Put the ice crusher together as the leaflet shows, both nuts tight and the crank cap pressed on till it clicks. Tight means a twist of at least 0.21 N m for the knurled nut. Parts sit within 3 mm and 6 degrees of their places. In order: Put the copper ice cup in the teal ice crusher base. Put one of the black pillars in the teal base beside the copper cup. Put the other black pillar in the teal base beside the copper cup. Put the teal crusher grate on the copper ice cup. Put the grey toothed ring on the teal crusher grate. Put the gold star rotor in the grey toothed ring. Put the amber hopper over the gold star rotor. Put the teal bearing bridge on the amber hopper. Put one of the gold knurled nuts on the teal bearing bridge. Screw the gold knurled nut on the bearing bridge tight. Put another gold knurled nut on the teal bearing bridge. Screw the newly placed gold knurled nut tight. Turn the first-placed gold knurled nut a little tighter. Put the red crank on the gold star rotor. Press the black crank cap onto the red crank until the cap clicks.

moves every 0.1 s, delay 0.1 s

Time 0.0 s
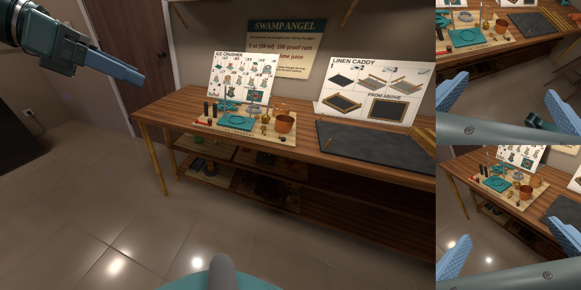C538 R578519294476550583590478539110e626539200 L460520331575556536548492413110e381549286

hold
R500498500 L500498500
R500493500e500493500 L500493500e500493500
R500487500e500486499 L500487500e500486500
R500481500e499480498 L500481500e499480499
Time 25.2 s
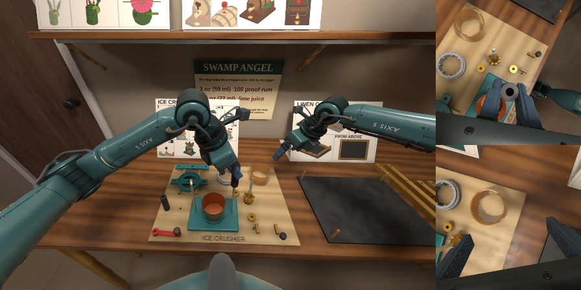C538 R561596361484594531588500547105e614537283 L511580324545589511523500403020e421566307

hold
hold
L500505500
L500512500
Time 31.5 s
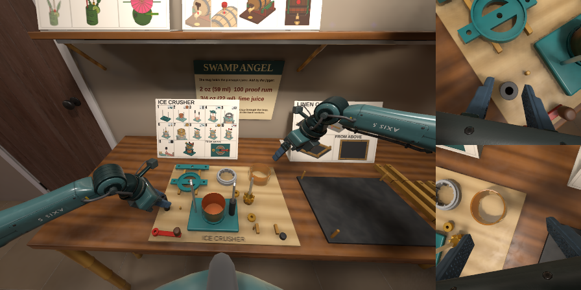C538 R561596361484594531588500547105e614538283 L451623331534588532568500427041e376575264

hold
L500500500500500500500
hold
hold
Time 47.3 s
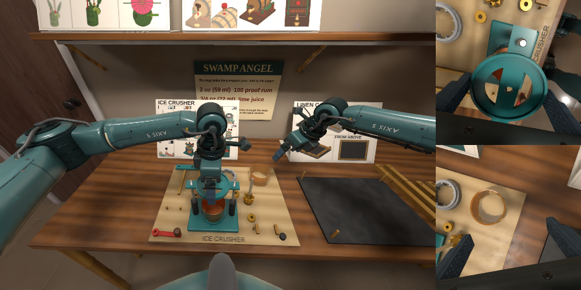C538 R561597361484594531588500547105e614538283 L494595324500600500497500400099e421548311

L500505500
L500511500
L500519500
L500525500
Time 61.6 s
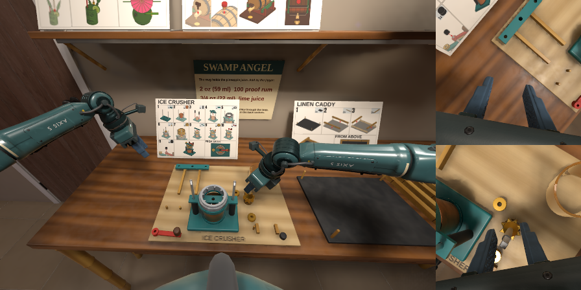C538 R526616338477594525573500569034e605547292 L430595365531594515543500410044e384552288

hold
R500500499500500500466
R500500500
hold
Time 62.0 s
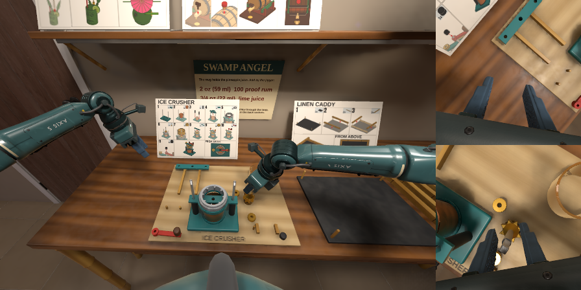C538 R526617339477594525573500569028e605547292 L430595365531594515543500410044e384552288

hold
hold
hold
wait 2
R500489500
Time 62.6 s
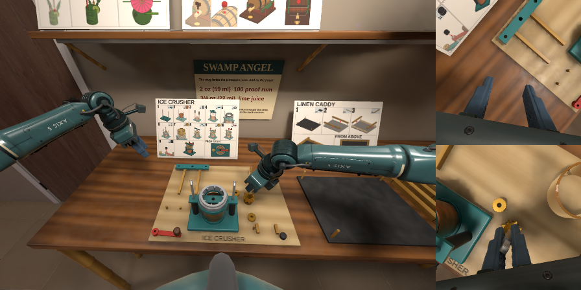C538 R526617339477594525573499569010e605547292 L430595365531594515543500410044e384552288

R500477500
R500463500
R499455500e502477498
R499450500e501474498
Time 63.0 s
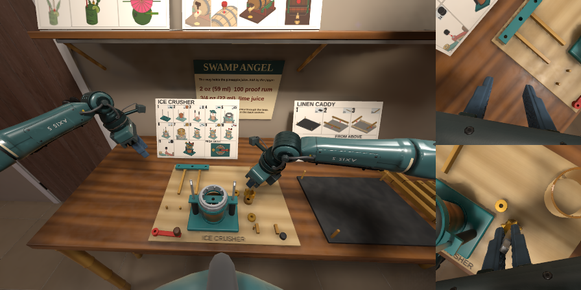C538 R526609338477594525573500569010e606543291 L430595365531594515543500410044e384552288

R499448499
R498448499
R495448498
R486451494
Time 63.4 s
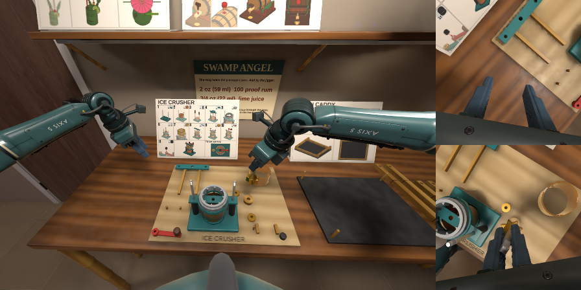C538 R526588338477594525573499568010e606534290 L430595365531594515543500410044e384552288

R476457490
R465469486500499500500e477478512
R458479483
R457489482
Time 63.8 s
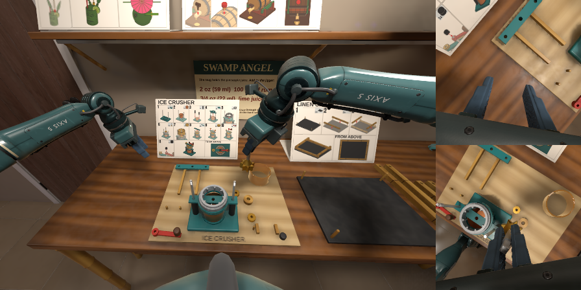C538 R516570334477594525573499569010e600525294 L430595365531594515543500410044e384552288

R459496483
R462507484
R467517486
R478530491
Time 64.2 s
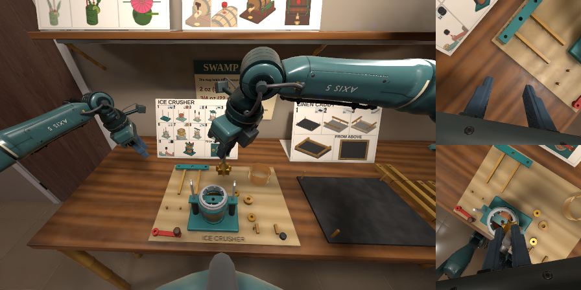C538 R499568327477594526573499569010e587520300 L430595365531594515543500410044e384552288

R490537496
R498534499
R501524499
R501512500e501502500
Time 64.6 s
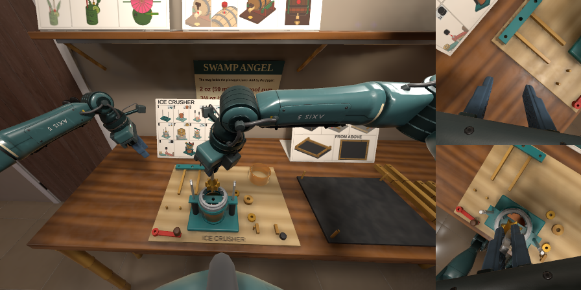C538 R493582325476594525572500569010e581526304 L430595365531594515543500410044e384552288

hold
R500499500
hold
hold
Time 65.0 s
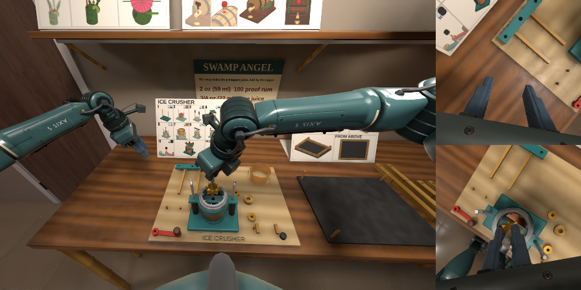C538 R493585325476594525572500569010e581526304 L430594365531594515543500410044e384552288

hold
R500503500
R500507500
R500512500
R500515500
R500514499
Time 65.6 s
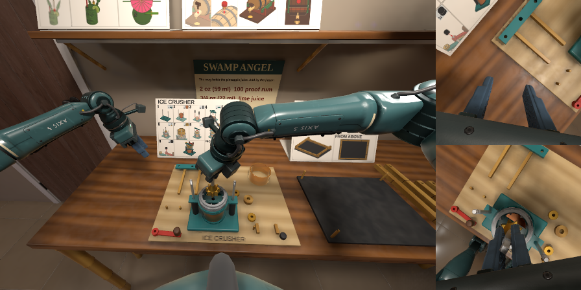C538 R493588325476594525572500569010e581528304 L430594365531594515543500410044e384552288

R500510500
R500506500
R500504500
R500503500
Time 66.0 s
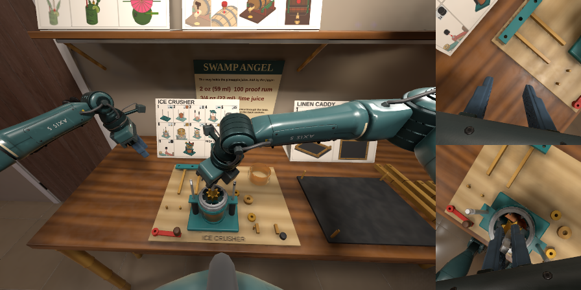C538 R493593325476594525572500569010e581531305 L430594365531594515543500410044e384552288

R500504499
R500505500
R500505500
R500504500
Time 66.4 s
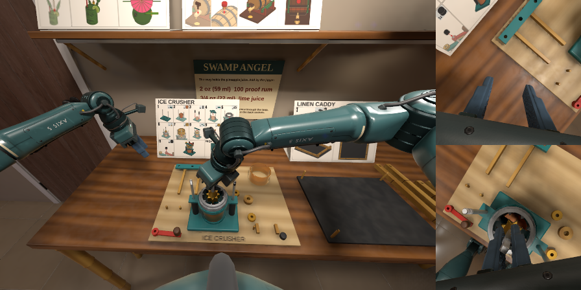C538 R493595325476594525572500569010e581532305 L430594365531594515543500410044e384552288

hold
hold
R500500500500501500520
R500501500
